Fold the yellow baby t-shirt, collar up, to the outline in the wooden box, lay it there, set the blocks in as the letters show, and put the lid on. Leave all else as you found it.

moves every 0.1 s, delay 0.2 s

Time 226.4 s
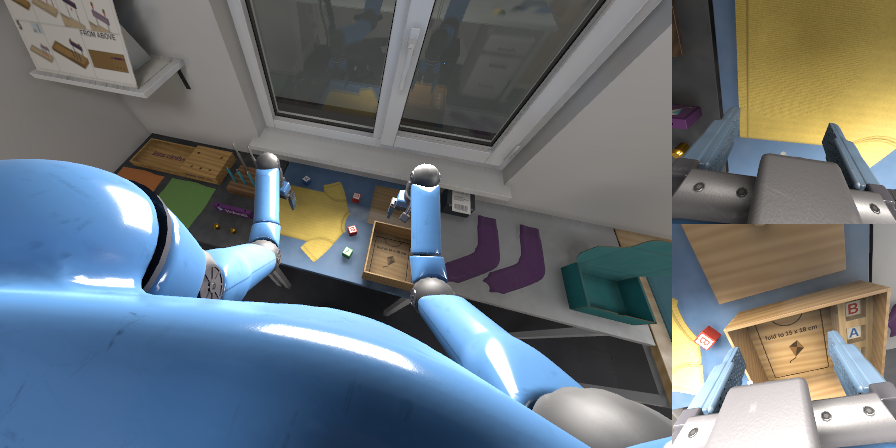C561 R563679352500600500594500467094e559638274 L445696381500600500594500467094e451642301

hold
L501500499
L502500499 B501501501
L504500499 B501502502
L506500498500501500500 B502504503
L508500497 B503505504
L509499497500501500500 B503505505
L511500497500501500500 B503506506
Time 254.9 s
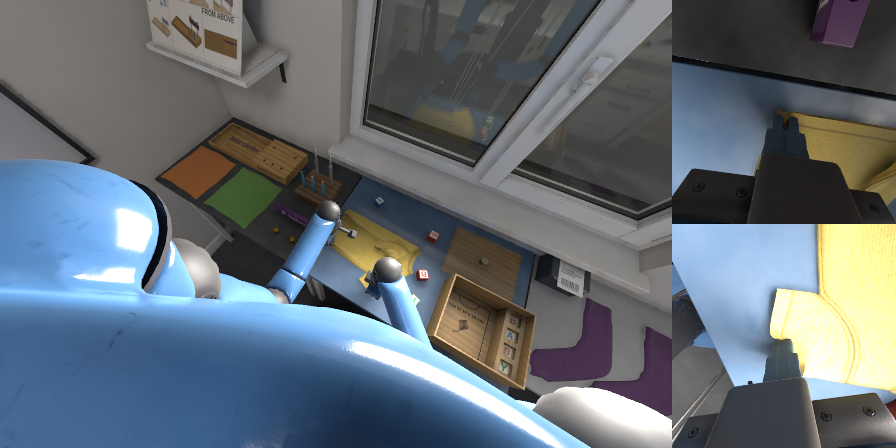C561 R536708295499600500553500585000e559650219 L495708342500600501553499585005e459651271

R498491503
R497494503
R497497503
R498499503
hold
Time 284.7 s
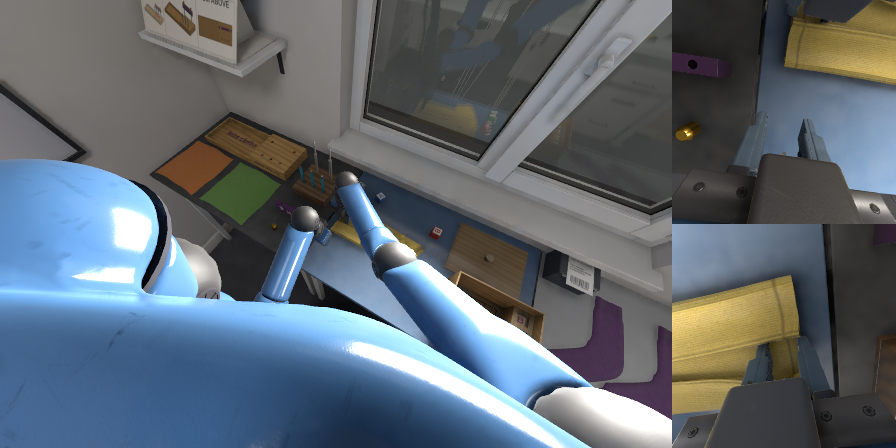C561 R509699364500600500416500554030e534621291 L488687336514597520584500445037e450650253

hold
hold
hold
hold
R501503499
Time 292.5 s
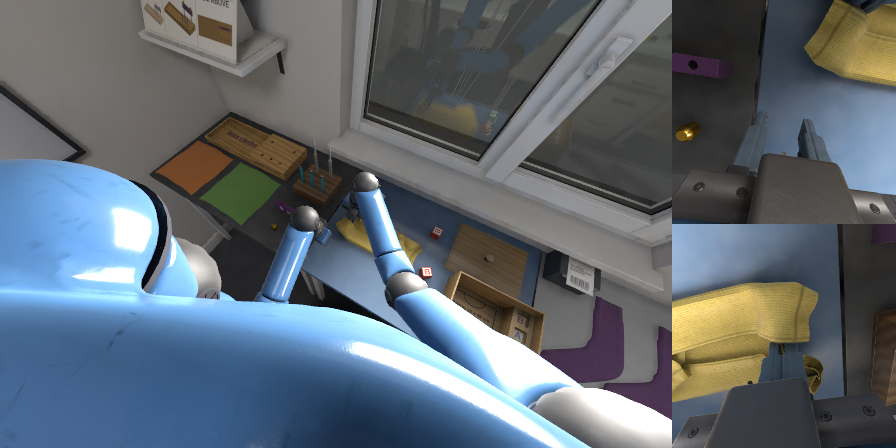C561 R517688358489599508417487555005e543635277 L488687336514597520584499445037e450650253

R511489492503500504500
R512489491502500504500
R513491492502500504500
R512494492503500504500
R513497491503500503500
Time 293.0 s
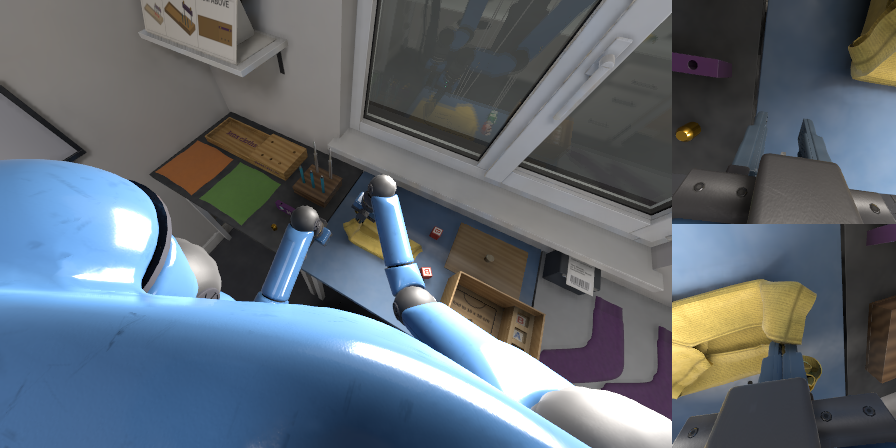C561 R524681354481597514419476553005e549641268 L488687336514597520584499445037e450650253

R513499490502500503500
R514501490502500504500
R514502491502500504500
R514502491502500503500
R514503490502500503500
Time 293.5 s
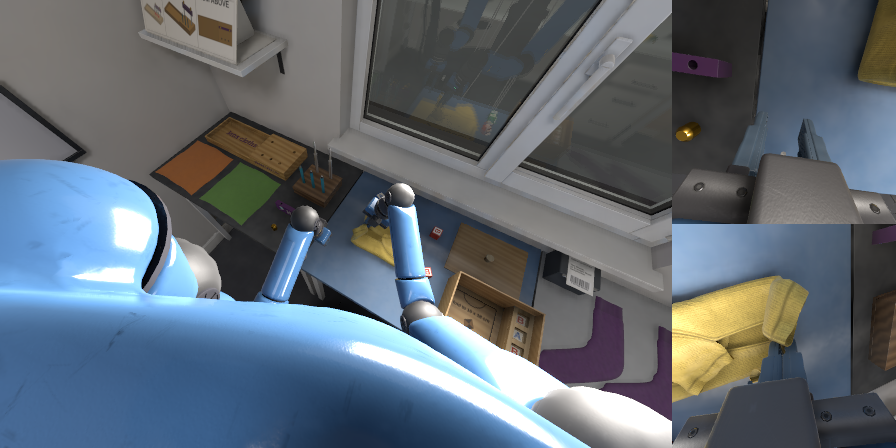C561 R531681349474595518421469552005e553644262 L488687336514597520584499445037e450650253

R514503490502500503500
R513504491502500502500
R513504491502500502500
R513504491502500502500
R512504492501500502500
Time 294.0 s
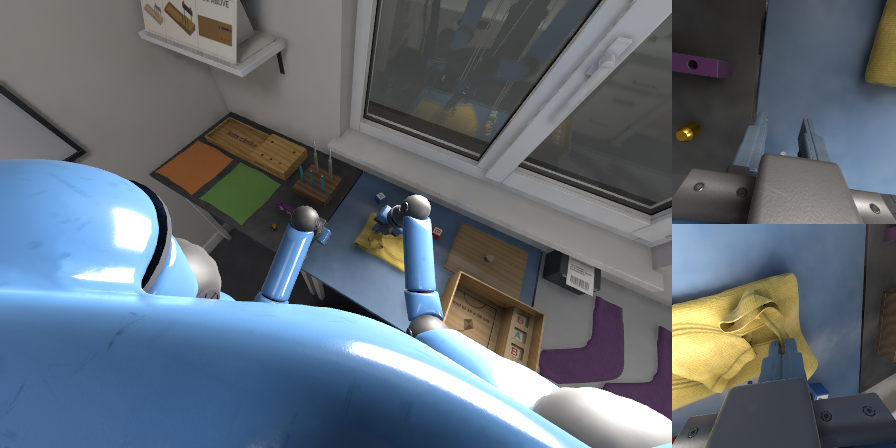C561 R539683343469593522423462551005e556647253 L488687336514597520584499445037e450650253

R507502495
hold
hold
hold
hold
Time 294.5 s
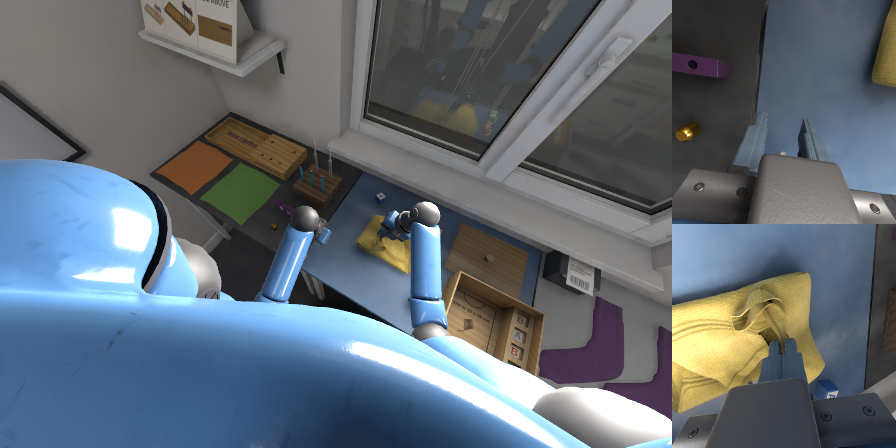C561 R542684341468592523423460550005e557648250 L488687336514597520584499445037e450650253

R500500500
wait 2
R505501496502500502500
R511501493503499503500
R514502491502499503500
R514503491502500502500
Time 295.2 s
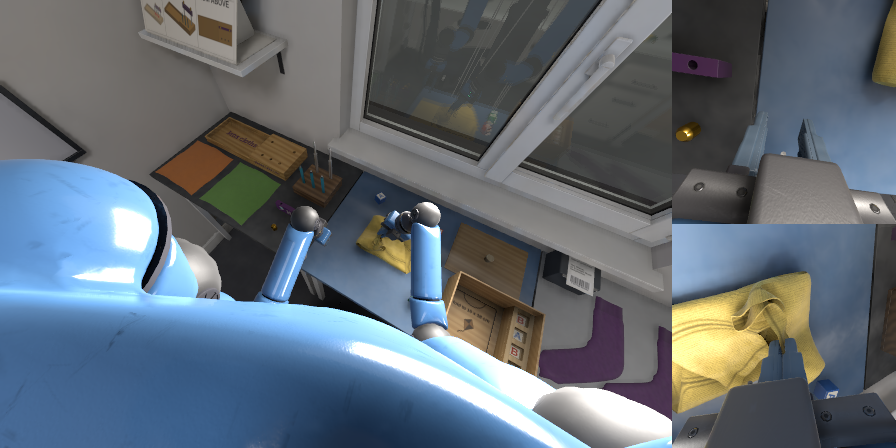C561 R544684340466591524424458550005e558649247 L488687336514597520584499445037e450650253

R513504491501500502500
R512503491501500502500
R512502492
R512502492501500501500
R511502492501500502500
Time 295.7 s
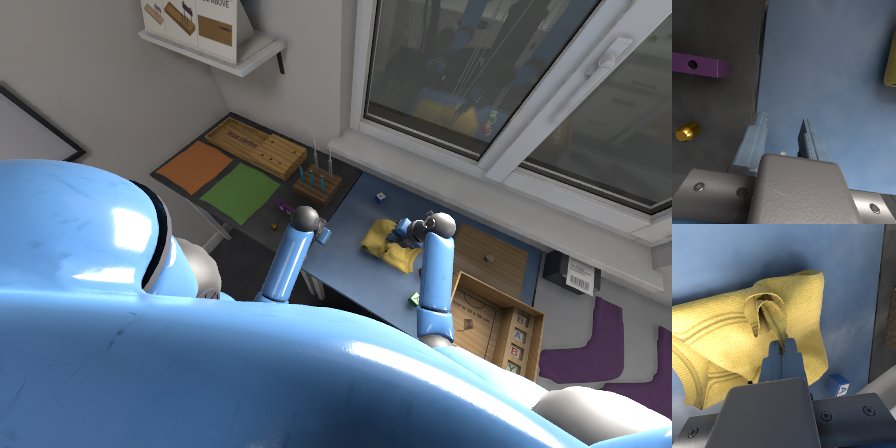C561 R551686335462589527425454548005e559650242 L488687336514597520584499445037e450650253

R511502492
R512502492501500501500
R513503491
R514504491
R513504491
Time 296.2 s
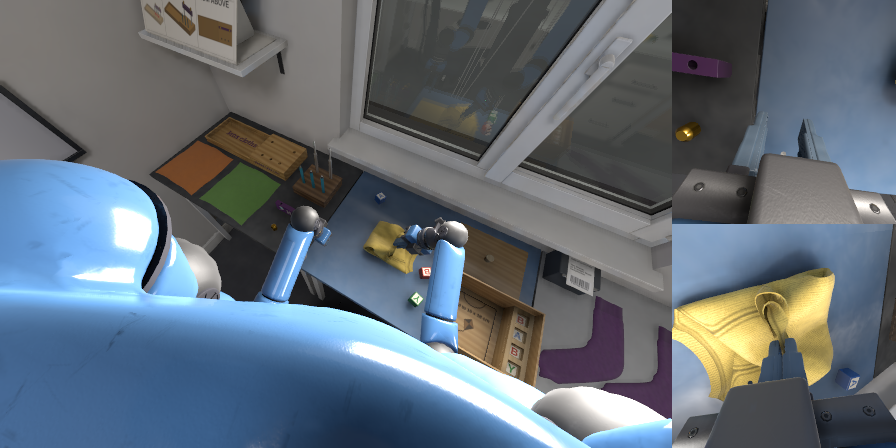C561 R557687331460587528427451547005e559650239 L488687336514597520584499445037e450650253

R512505491501500501500
R511505492
R509506494
R507507495500500501500
R506508496
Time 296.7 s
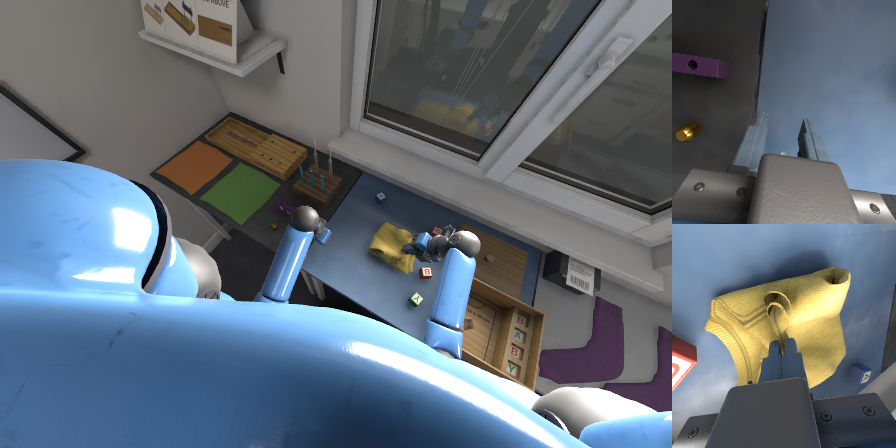C561 R564690326459586529427450546005e559650235 L488687336514597520584499445037e450650253

R505507497501500501500
R503504498
R501501499
hold
hold
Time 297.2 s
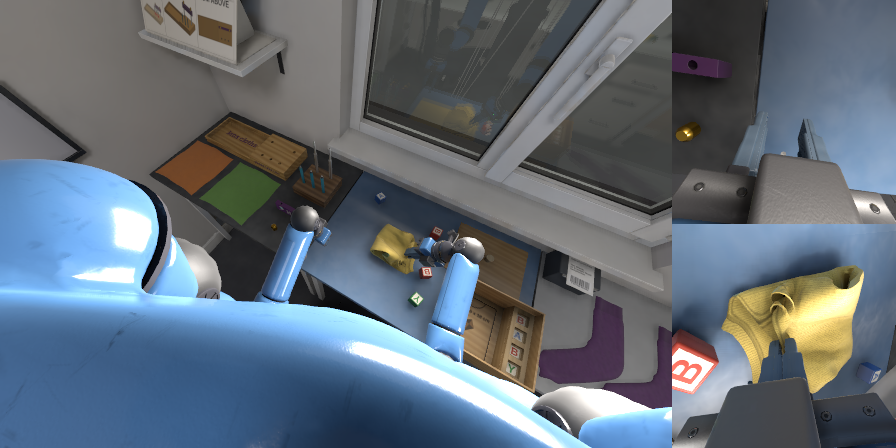C561 R567693324457585530428448546005e559651234 L488687336514597520584499445037e450650253

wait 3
R500500500500500500517
R498499501
R497498502
R497497502
R497497502
hold
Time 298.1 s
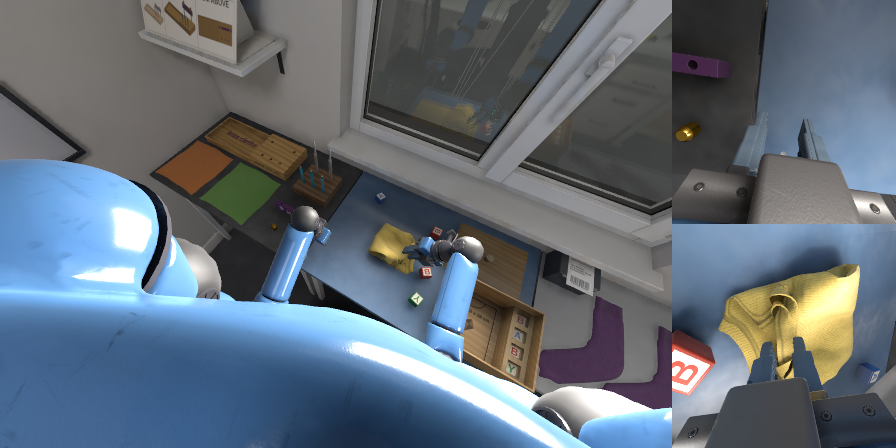C561 R566693325458585530428448546022e559651234 L488687336514597520584499445037e450650253

hold
R504499497
R508499494499501500500
R509497493499501499500
R510495493499500498500
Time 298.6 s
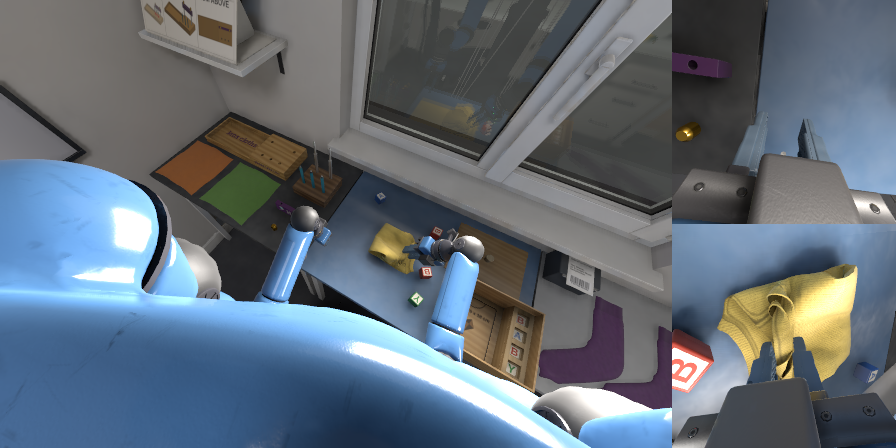C561 R567692324458586530428448547022e559651234 L488687336514597520584499445037e450650253

R510493493497500496500
R510491493496500495500
R509486494495500493500
R508483495494500491500
R504479497492500489500
